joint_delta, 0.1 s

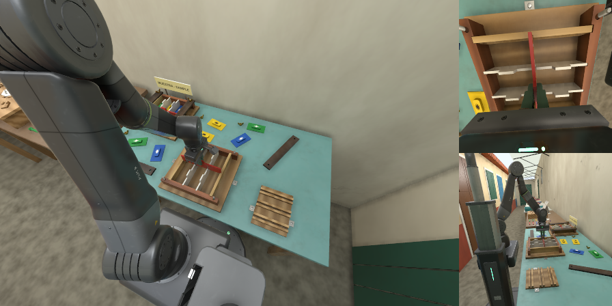R joints 71 33 113 0 34 108, 114 -355 100, 0 0 -100, -1 100 0, 5. Torso joints 501. Base. Head -68 56. Camera -144 -68 710, 21 -52 -83, -93 -37 0

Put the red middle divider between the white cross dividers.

R501519502500480498495 B500500500 E500500
